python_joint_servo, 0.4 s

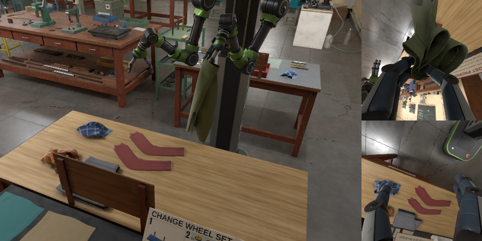R joints 36 8 121 -17 -92 -159, 426 -506 1142, 0 0 -100, -46 89 0, 126, tips 0 -75 146, 12 74 146, -12 74 147. L joints -31 25 126 -22 -107 -124, 527 -45 1310, 21 -43 -88, 88 48 -2, 0, tips 0 3 144, 12 -12 147, -12 -10 148. Torso joints 807. Base. Camera 1917 335 1832, -80 -30 -53, -37 93 3
right.servo_j([0.620, 0.140, 2.105, -0.294, -1.598, -2.779])
right.gripper.move(0.126)
right.move_thumb(0.000, -0.075, 0.146)
right.move_index(0.012, 0.074, 0.146)
right.move_middle(-0.012, 0.074, 0.147)
left.servo_j([-0.544, 0.436, 2.208, -0.384, -1.872, -2.172])
left.gripper.move(0.000)
left.move_thumb(0.000, 0.003, 0.144)
left.move_index(0.012, -0.012, 0.147)
left.move_middle(-0.012, -0.010, 0.148)
torso.move(0.807)
base.move(0.000, 0.000, 0.000)

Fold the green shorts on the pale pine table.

right.move_middle(-0.012, 0.074, 0.146)
left.servo_j([-0.504, 0.319, 2.318, -0.326, -1.901, -1.923])
left.move_thumb(0.000, -0.022, 0.127)
left.move_index(0.012, 0.013, 0.134)
left.move_middle(-0.012, 0.016, 0.134)
